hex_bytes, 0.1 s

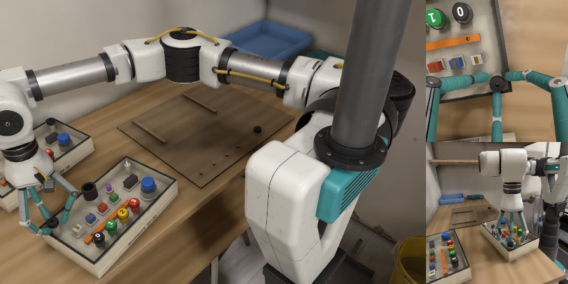R -347 642 498, 0 100 0, -95 0 -30, 28, tips 0 -20 199, 18 10 199, -18 10 199. Base. Camera 711, 0 64 77, 100 0 0

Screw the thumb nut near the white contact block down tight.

80080080080080280BE3C80080C800800800800800800800800800800
